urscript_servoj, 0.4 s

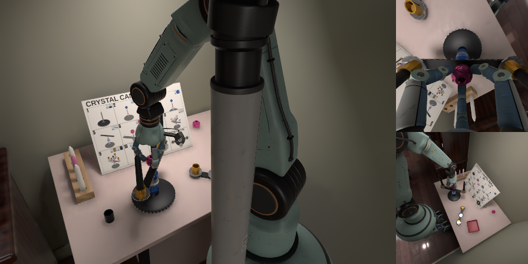R joints -7 11 126 -2 34 -87, 359 47 189, 1 0 -100, -11 99 0, 37, tips 0 -27 146, 23 13 146, -22 13 146. Torso joints 273. Base. Camera -165 403 769, 54 -59 -59, -70 -71 7
servoj([-0.1292, 0.1874, 2.2041, -0.0382, 0.5998, -1.5259])
rq_move(189)
set_thumb([0.000, -0.027, 0.146])
set_index([0.023, 0.013, 0.146])
set_middle([-0.022, 0.013, 0.146])
set_torso([0.273])
set_base([0.000, 0.000, 0.0000])

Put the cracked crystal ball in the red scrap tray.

servoj([-0.0901, 0.0824, 2.1901, -0.0171, 0.7248, -1.5397])
rq_move(216)
set_thumb([0.000, -0.018, 0.142])
set_index([0.011, 0.006, 0.141])
set_middle([-0.010, 0.006, 0.141])
set_base([0.000, 0.000, 0.0001])
